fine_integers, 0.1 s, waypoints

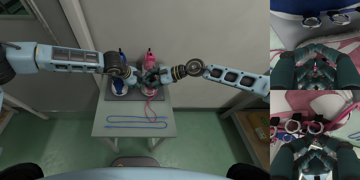R 500 -57 928, 19 80 -57, -95 1 -30, 2, tips 19 -7 131, 19 11 131, -19 7 130, -19 -5 131. L 508 -19 903, 29 -44 -85, 94 -4 34, 0, tips 19 7 130, 19 -6 131, -19 -7 131, -19 9 130. Base. Head 0 55. Camera 142 -1 1371, 56 0 -83, 0 -100 0
50014,-5732,92812,-16862,14525,5463,215,1860,-737,13104,1857,1097,13142,-1857,667,13024,-1857,-509,13062,50818,-1908,90295,19377,17127,-1048,0,1878,711,13036,1857,-580,13066,-1857,-711,13105,-1857,913,13039,0,0,0,12,9592

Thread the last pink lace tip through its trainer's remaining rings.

49969,-5799,92862,-16906,14508,5452,0,1859,-138,12804,1857,-35,12681,-1857,67,12724,-1857,191,12662,50827,-1827,90268,19314,17204,-992,0,1879,493,12928,1857,-190,12872,-1857,-274,12898,-1857,526,12848,19,-9,-6,1,9551
